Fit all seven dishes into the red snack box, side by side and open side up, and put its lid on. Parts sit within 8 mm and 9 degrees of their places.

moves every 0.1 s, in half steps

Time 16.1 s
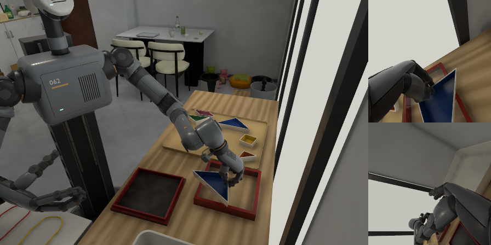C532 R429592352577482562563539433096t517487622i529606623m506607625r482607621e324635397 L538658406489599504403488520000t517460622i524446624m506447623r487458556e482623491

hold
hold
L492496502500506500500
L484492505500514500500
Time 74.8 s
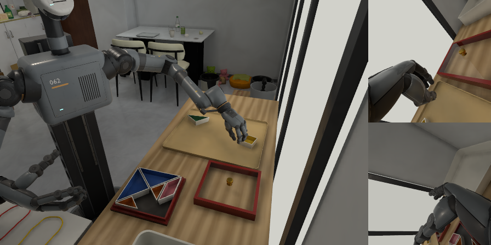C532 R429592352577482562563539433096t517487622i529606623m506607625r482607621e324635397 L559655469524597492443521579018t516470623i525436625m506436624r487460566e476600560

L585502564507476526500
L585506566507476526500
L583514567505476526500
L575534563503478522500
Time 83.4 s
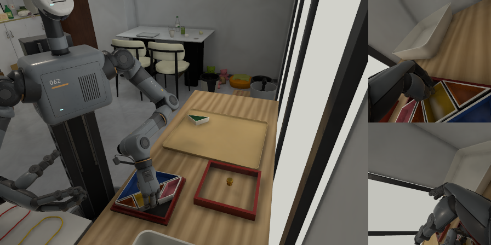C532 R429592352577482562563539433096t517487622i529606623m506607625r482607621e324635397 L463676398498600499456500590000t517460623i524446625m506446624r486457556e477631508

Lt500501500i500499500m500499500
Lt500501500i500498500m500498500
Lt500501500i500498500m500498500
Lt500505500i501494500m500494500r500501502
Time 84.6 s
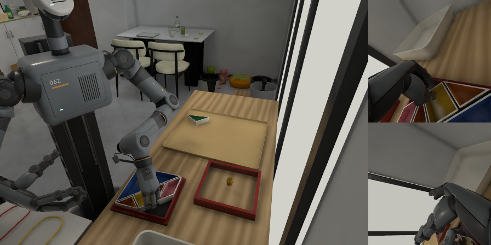C532 R429592352577482562563539433096t517487622i529606623m506607625r482607621e324635397 L463673398498600499456500590017t517470623i525436625m506436624r487460566e478631508

L510428506
L523412513e530470505
L547424530
L570446547502498500500
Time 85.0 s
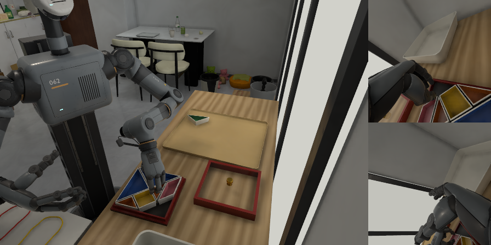C532 R429592352577482562563539433096t517487622i529606623m506607625r482607621e324635397 L468658401498600499456500590017t517470623i525436625m506436624r487460567e483625510

L581472561
L583490569
L581500573e512456588
L577500577e508448588
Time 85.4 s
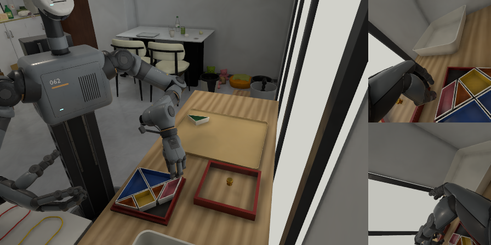C532 R429592352577482562563539433096t517487622i529606623m506607625r482607621e324635397 L488654418497600500455499589017t517470623i525436625m506436624r487460567e487617527

L572500581502498500500e502444584
L568500585
L564500589
L562500591502498498500
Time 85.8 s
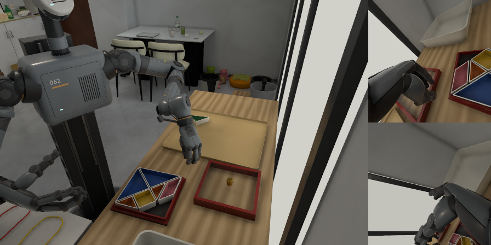C532 R429592352577482562563539433096t517487622i529606623m506607625r482607621e324635397 L503654436498600500454499589017t517470623i525436625m506436624r487460567e486604546

L558502594
L554502596e475406567
L548500600502498500500e470394559
L544500600e462422552
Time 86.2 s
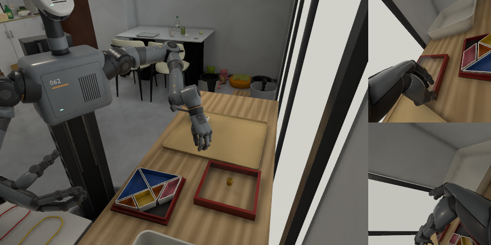C532 R429592352577482562563539433096t517487622i529606623m506607625r482607621e324635397 L514654458498600501454498589017t517470623i525436625m506436624r487460567e480583561

L538500600e446470554
L537500607502498500500e438496555
L535500611e436502551
L531502611e432518547
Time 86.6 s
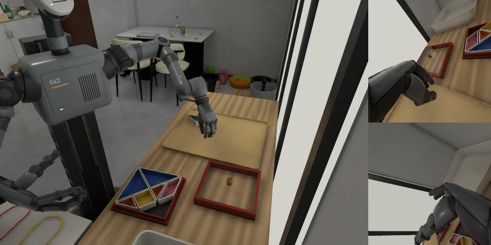C532 R429592352577482562563539433096t517487622i529606623m506607625r482607621e324635398 L521654477498600501453498588017t517470623i525436625m506436624r487460567e468580572

L525500609502498500500e422548543
L519500611e413572536
L511502612e415580522
L507502612e422570511
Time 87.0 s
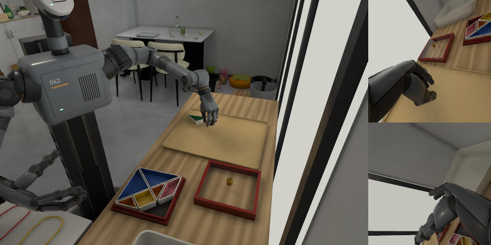C532 R429592352577482562563539433096t517487622i529606623m506607625r482607621e324635397 L526654503499600501452498588017t517470623i525436625m506436624r487460567e450593580

L503504610504500500500e430556505
L497506610e436552499
L491512608502498502500e440544495
L487520607e448530496
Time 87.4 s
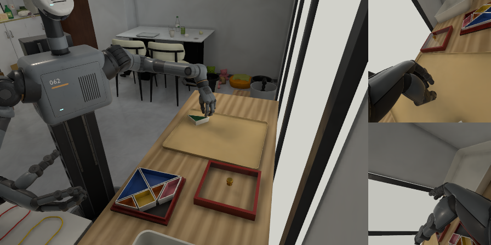C532 R429592352577482562563539433096t517487622i529606623m506607625r482607621e324635397 L526655527499600502451498587017t517470623i525436625m506436624r487460567e435604581

L484538599e455538488
L484552585e463536486
L485550561e476520491
L488538541
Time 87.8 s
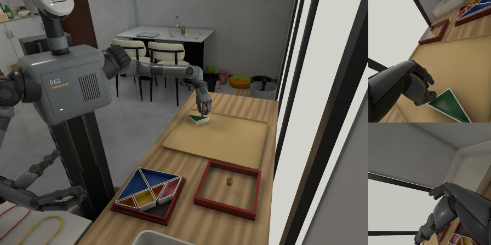C532 R429592352577483562563539433096t517487622i529606623m506607625r482607621e324635397 L523664543499600502451497587017t517470623i525436625m506436624r487460567e427610579

L493520520502498500500
L498506506
hold
hold
L500504496
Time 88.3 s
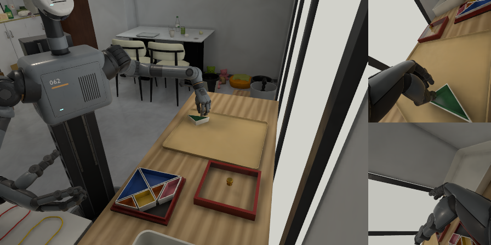C532 R429592352577482562563539433096t517487622i529606623m506607625r482607621e324635397 L522666546499600503451497587017t517470623i525436625m506436624r487460567e426610579

L498508492
L496514492
L496520492500498500500t500499500i500501499m500501500
L498530496t501496499i500503499
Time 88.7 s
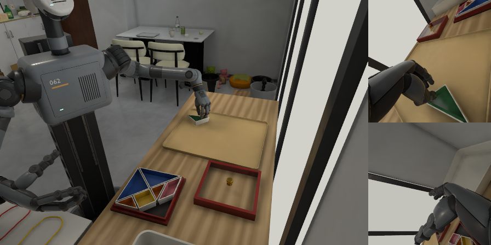C532 R429592352577482562563539433096t517487622i529606623m506607625r482607621e324635397 L522669544499600503450496587017t517470623i525436625m506436624r487460567e425611578

L500534500t500498500i500503500
L500530500t500496500i500504500m500504500
L500522498i500504500
L500512500t500496500i500505500m500504500
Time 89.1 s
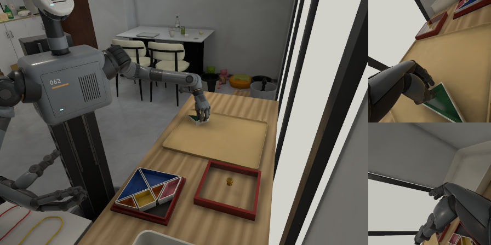C532 R429592352577482562563539433096t517487622i529606623m506607625r482607621e324635397 L522676544498600503450496586009t517466623i525441624m506440624r487460567e426614577

Lt500496500i500504500m500504500
L500500500t500496500i500504500m500504500
Lt500496500i500505500m500504500
Lt500496500m500505500
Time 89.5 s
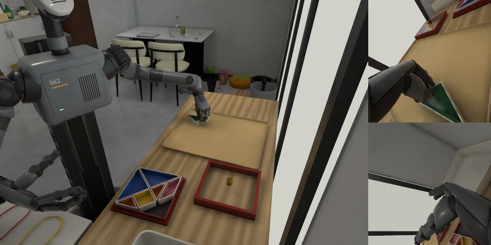C532 R429592352577482562563539433096t517487622i529606623m506607625r482607621e324635397 L522676544499600503450496586001t517462624i524445625m506444624r487460567e426614577

Lt500501500i500499500m500505500
L500494500t502485495i499507497m500506497r500500499
L500488500t504470486i499514493m500511493r500500497
L500472500t506461477i498520490m500516489
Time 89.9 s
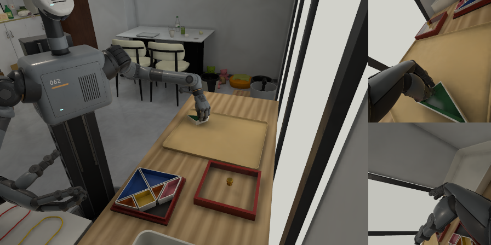C532 R429592352577482562563539433096t517487622i529606623m506607625r482607621e324635397 L522675544499600503450496586000t517461623i524446625m506447624r487460565e426613577

L498458500t506463479r500500497
L498450500t506463479i498521490m500517490r500500497
L500452500r500500497
L500470500r500500497
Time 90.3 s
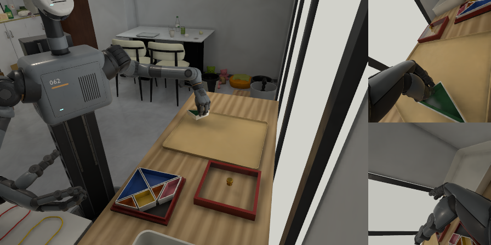C532 R429592352577482562563539433096t517487622i529606623m506607625r482607621e324635397 L521665544499600503450497586000t516460623i524447625m506447624r487460562e425610579

hold
Lr500499497
hold
L502498498
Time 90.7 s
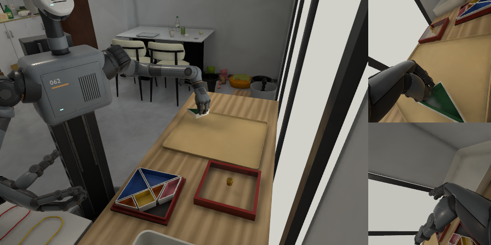C532 R429592352577482562563539433096t517487622i529606623m506607625r482607621e324635397 L521664544499600503450497586000t516460623i524447625m506447624r487459558e425610579

L505488488r500499498
L511478474500498500500
L520466451500494500500
L525462433502490502500
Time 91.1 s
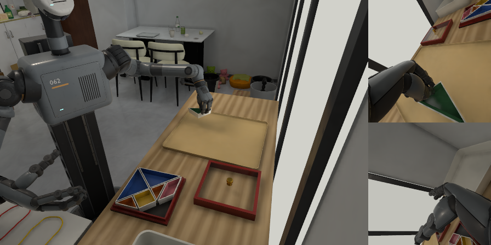C532 R429592352577482562563539433096t517487622i529606623m506607625r482607621e324635397 L525659536498600503447497585000t516460623i524447625m506447624r487458556e428610579

L526466415502490502500
L524472403500490500500
L518484399500488500500
L512492397500488500500
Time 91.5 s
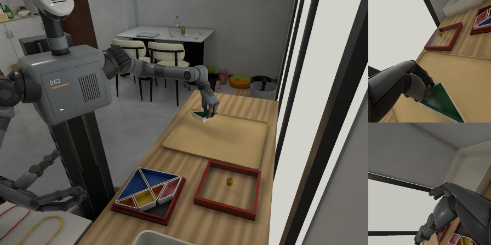C532 R429592352577482562563539433096t517487622i529606623m506607625r482607621e324635397 L529654515497600504440495580000t516460623i524447625m506447624r487458556e438610577

L503496394498488500500
L497498394498488500500
L491500394500488500500
L486500395500488500500
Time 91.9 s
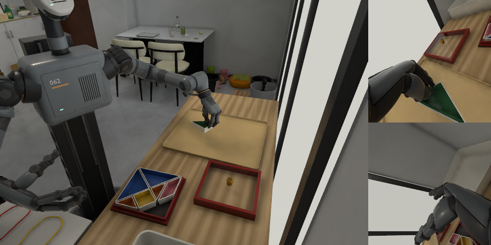C532 R429592352577483562563539433096t517487622i529606623m506607625r482607621e324635397 L528654492497600503434495575000t516460623i524447625m506447624r487458556e448614572

L480500397500486500500
L474498397498486500500
L470498399498488500500
L466498399498488500500
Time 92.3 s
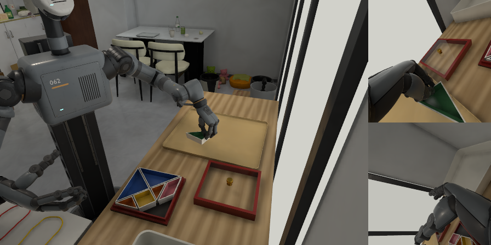C532 R429592352577483562563539433096t517487622i529606623m506607625r482607621e324635397 L522654470497600502427496568000t516460623i524447625m506447624r487458556e458619563

L462500400500488502500t508463479i498522489r500499500
L458500402500488502500
L456500404498488500500
L452498406498488500500
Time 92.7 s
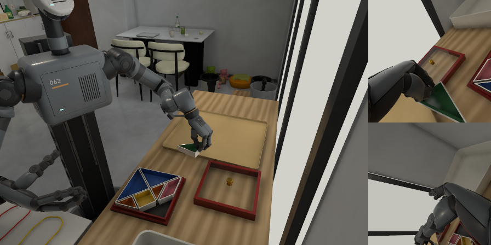C532 R429592352577483562563539433096t517487622i529606623m506607625r482607621e324635397 L512654448496600502421496561000t517460623i524447625m506447624r486457556e468625549

L450498406498488502500
L448498406498486502500
L448500408500486502500
L446500408500488502500
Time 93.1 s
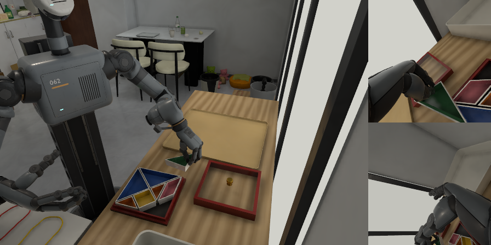C532 R429592352577482562563539433096t517487622i529606623m506607625r482607621e324635397 L501654428495600501415495552000t517460623i524447625m506447624r486457556e472632529

L444500410500488502500
L444500410498486500500
L446506410498486500500
L448516410500486502500
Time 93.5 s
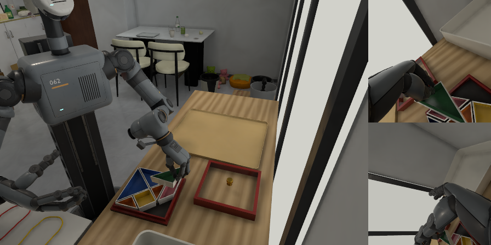C532 R429592352577482562563539433096t517487622i529606623m506607625r482607621e324635397 L489655408495600500410495543000t517460623i524447625m506447624r486457556e471636508

L454530418500488502500
L463540432498490500500
L474538451498492500500
L485528469498494500500
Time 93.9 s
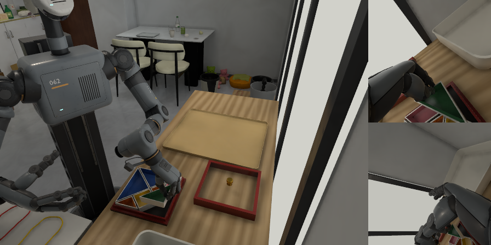C532 R429592352577482562563539433096t517487622i529606623m506607625r482607621e324635397 L482663395495600499407495536000t517460623i524447625m506447624r486457556e466637493

L493514486
hold
L500500502500500502500
hold
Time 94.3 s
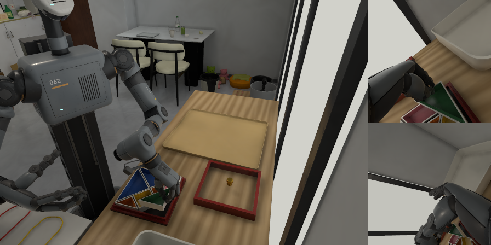C532 R429592352577482562563539433096t517487622i529606623m506607625r482607621e324635397 L481664394494600499407495535000t517460623i524447625m506447624r486457556e465637491

L500500500
hold
L500504498502500498500
L500510498502502496500
L500516498
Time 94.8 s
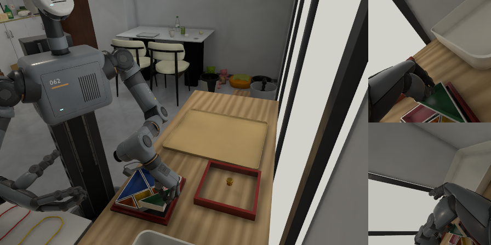C532 R429592352577482562563539433096t517487622i529606623m506607625r482607621e324635397 L481665394496600500407496536000t517460623i524447625m506447624r486457556e465637491

L500520500500500500500
L500524502
L500528502
L500528500
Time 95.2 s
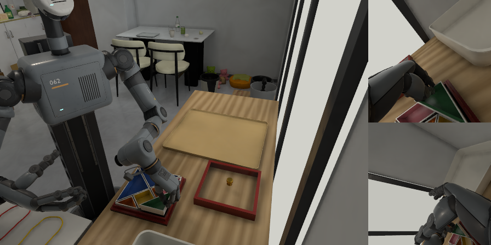C532 R429592352577482562563539433096t517487622i529606623m506607625r482607621e324635397 L481670394496600500407496536000t517460623i524447625m506447624r486457556e464638492

L500524500500500498500
L500518500
L498510500498500498500
L498504500498500498500
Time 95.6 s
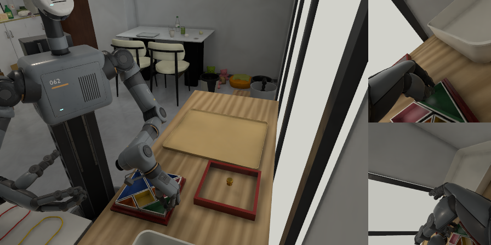C532 R429592352577482562563539433096t517487622i529606623m506607625r482607621e324635397 L481675394497600500407497536000t517460623i524447625m506447624r486457556e464638493

hold
hold
Lt503480492i499512495m500508496
Lt501500500i500501500m500501500
Lt500501500i500499500m500499500
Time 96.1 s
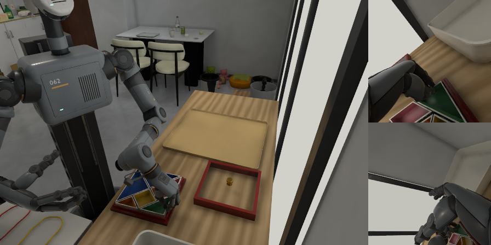C532 R429592352577482562563539433096t517487622i529606623m506607625r482607621e324635397 L481675394498600499407498536000t517460623i524446625m506447624r486457556e463639493

Lt500501500i500498500m500498500
Lt500501499i500498499m500498499
Lt500502499i500497499m500498499
Lt500508500i501491500m500492500r500501504
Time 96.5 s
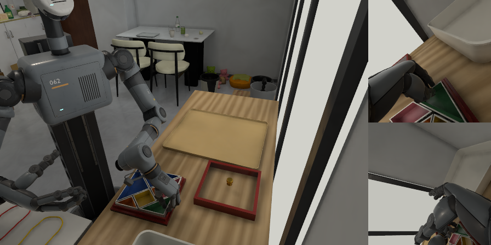C532 R429592352577482562563539433096t517487622i529606623m506607625r482607621e324635397 L481675394497600499407498536003t517463623i524444624m506444624r486457556e463639493

Li501492500r500501505
Lr500501505
Lt500502500r500501505
L500490500r500501505
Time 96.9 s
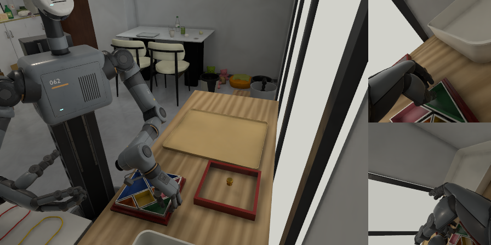C532 R429592352577482562563539433096t517487622i529606623m506607625r482607621e324635397 L481675394497600499407498536017t517470623i525436624m506437624r487458562e463639493

L500470500m500499500r500501504e510492496
L508448504500502498500t500506500i500495500m500494500
L524428511500504496500t500511500i501489500m500488500
L547430522498506494500t500512500i501488500m500488500r500500501
